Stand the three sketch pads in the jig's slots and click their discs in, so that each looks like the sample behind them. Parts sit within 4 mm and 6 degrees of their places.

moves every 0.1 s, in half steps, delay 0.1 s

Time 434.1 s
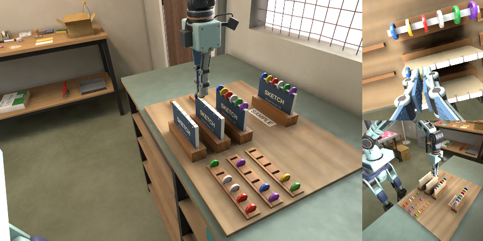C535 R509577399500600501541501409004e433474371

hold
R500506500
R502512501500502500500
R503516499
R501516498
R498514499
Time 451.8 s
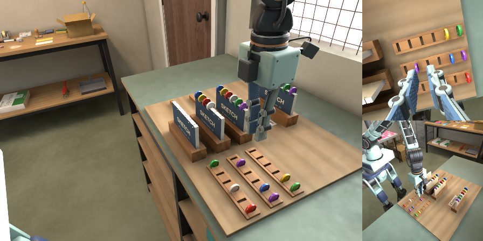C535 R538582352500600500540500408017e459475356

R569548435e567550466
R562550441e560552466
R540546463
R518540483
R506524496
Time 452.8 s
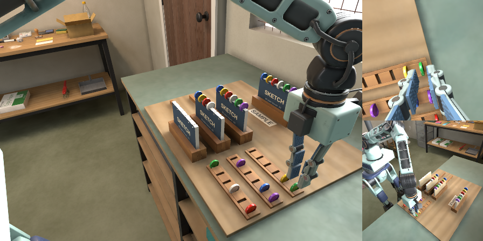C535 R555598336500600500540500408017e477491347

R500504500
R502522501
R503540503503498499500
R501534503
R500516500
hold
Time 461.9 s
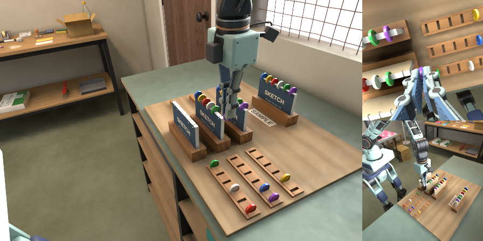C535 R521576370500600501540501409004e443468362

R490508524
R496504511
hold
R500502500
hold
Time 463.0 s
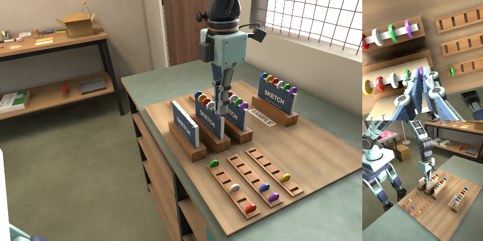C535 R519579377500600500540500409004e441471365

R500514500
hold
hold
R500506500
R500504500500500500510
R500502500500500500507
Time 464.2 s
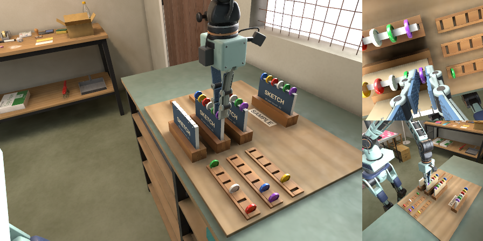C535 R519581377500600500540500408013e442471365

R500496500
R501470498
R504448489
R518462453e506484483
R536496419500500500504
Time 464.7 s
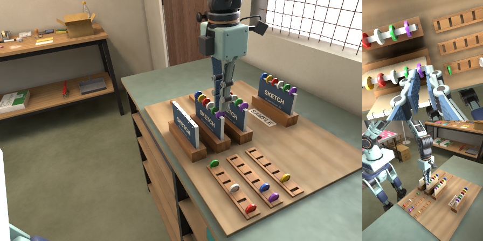C535 R520574375501600501541500409013e441468363

R544528407
R545544410
R542554413
R542556413e560532480
R539558416e560536480
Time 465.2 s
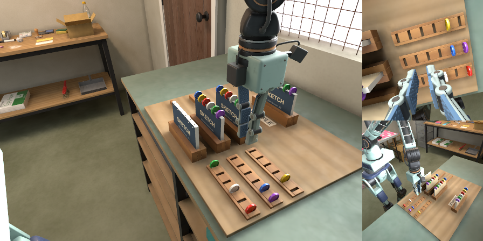C535 R531584351500600501541501409017e453470357

R537560422e558538478
R525554451
R512546477
R504528493
R501514496
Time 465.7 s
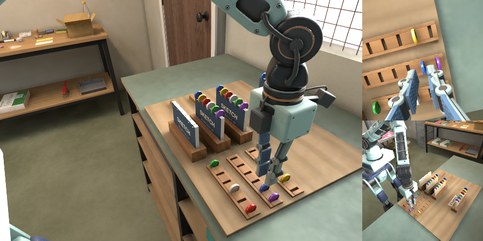C535 R538598337500600501541501409017e466480352

hold
hold
hold
R499520502499502502500
R501540503501502503500
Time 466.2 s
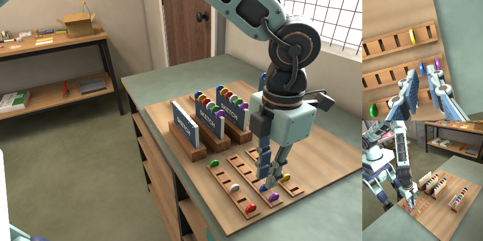C535 R538599336501600500540500409017e467480352

R501534503
R500514500
R500502500
hold
hold
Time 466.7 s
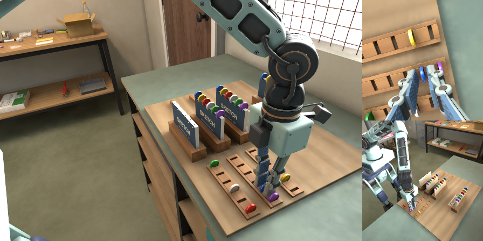C535 R538605337499600501540501408017e470484352

R500500500500500500483
hold
hold
hold
hold
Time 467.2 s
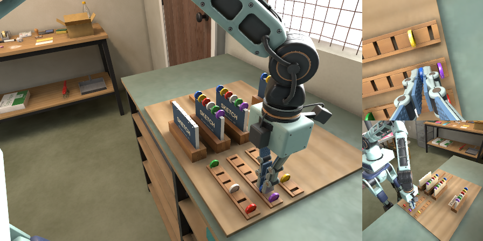C535 R539605337499600501540501408004e470484352

hold
R499484502
R499456502
R484436511
R459430528e444448517
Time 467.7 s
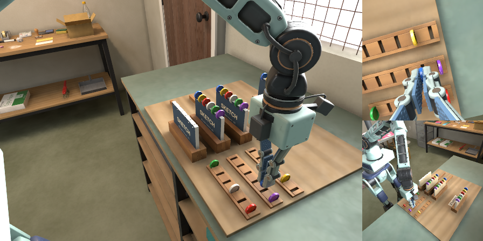C535 R538599337500600501540501408004e468481352

R438434545
R427442553
R425448553
R423450554
R425454559e418462512
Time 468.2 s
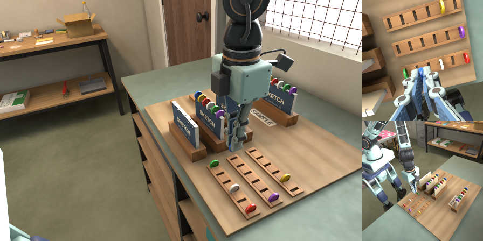C535 R520582349500600501540501408004e449466355

R427462566498500499500
R434474577
R443486586
R450496593
R455504595e463516530
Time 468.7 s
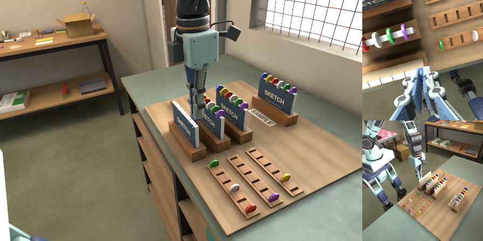C535 R502575370501600500540500408004e429459359

R457508595e466522533
R459510596e469522530
R465508583e477520524
R473506561e483514518
R483504538e490510509
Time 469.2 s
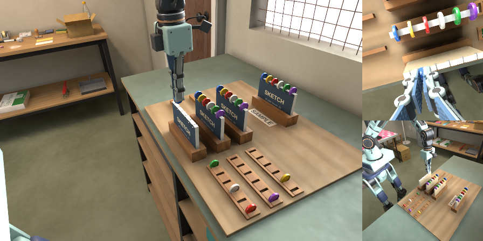C535 R491577394500600499540499408004e420464367

R494502519e497504503
R497502508e499502502
hold
hold
hold
R499504496
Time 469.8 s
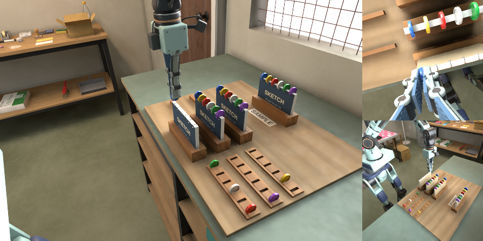C535 R489577398500600500540500408004e418466368

R498508493502498501500
R497508495
R501506498
R499510502
R499514502
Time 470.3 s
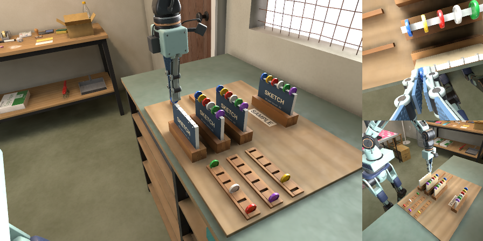C535 R489579397500600501541501409004e419465368

R500516500
R501514498
hold
hold
R501504498
R501502498497500501510
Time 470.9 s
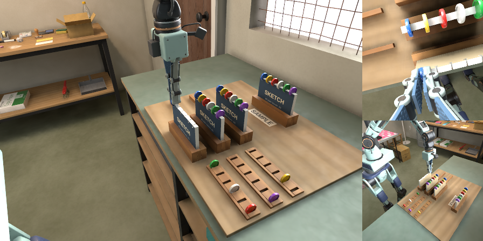C535 R489581397500600501541501409004e420466369

R501500498497500501507
hold
hold
R500496500
R501474498
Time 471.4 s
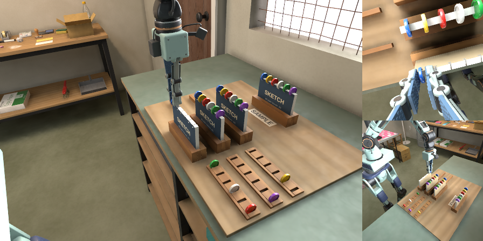C535 R489581397499600500541500409013e420467369

R504452489
R519458456e500474475
R535480423e515476474
R543496405500500500500e528478474
R544500401e534482474
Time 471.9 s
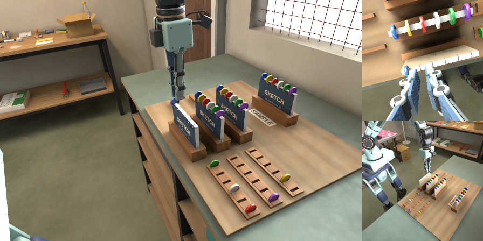C535 R492573391500600500541501409013e421461364

R543502405e538488475
R545506410500500500504e543494479
R556512416
R568520424
R577528442
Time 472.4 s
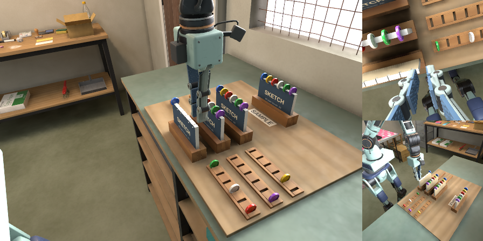C535 R506575363500600501541501409017e433459357

R585534455
R591536463e579554504
R592538466
R591538469
R591540469
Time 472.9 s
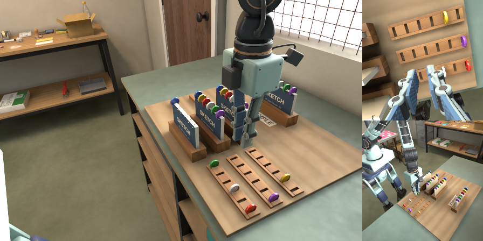C535 R530584350499600501541501409017e454471356

R590544471
R580546474
R554544484
R525538494e525536496
R509524499e509520503
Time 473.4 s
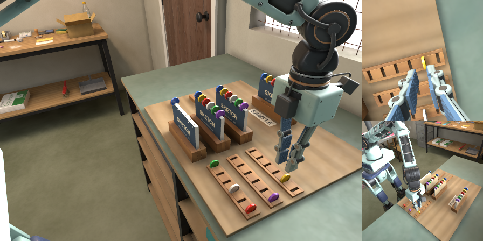C535 R551595343499600501541501409017e473488350

R504510499
R502504501
hold
hold
hold
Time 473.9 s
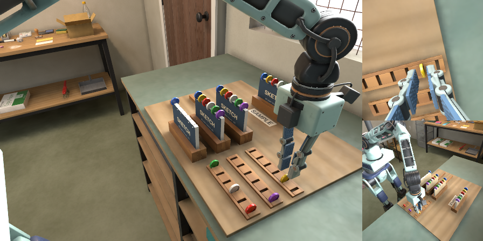C535 R553599343500600501540501409017e475491351

R498518499
R496536499
R498534499
R500514500
hold
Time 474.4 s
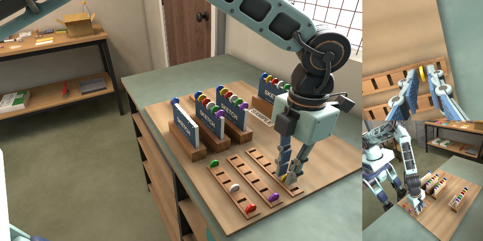C535 R552604343500600501541501409017e476493351

R500500500
hold
R500500500499500502483
hold
hold
